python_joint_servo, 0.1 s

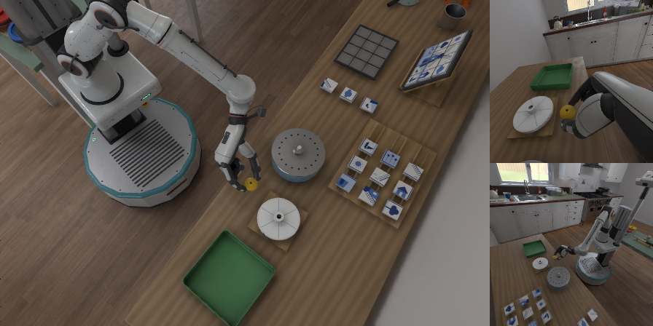R joints -29 37 94 -87 72 160, 754 145 74, 70 -3 -72, -5 -100 0, 21, tips 21 37 177, 22 96 178, 9 64 89, -15 61 79, -31 59 72. Torso joints 418. Camera 1050 -104 1092, -32 25 -91, 68 74 -3
arm.servo_j([-0.515, 0.648, 1.633, -1.519, 1.248, 2.790])
arm.gripper.move(0.021)
arm.move_thumb(0.021, 0.037, 0.177)
arm.move_index(0.022, 0.096, 0.178)
arm.move_middle(0.009, 0.064, 0.089)
arm.move_ring(-0.015, 0.061, 0.079)
arm.move_little(-0.031, 0.059, 0.072)
torso.move(0.418)

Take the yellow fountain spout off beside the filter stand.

arm.servo_j([-0.501, 0.694, 1.640, -1.536, 1.249, 2.851])
arm.gripper.move(0.006)
arm.move_thumb(0.024, 0.058, 0.172)
arm.move_index(0.025, 0.075, 0.172)
arm.move_ring(-0.014, 0.061, 0.079)
arm.move_little(-0.030, 0.059, 0.072)
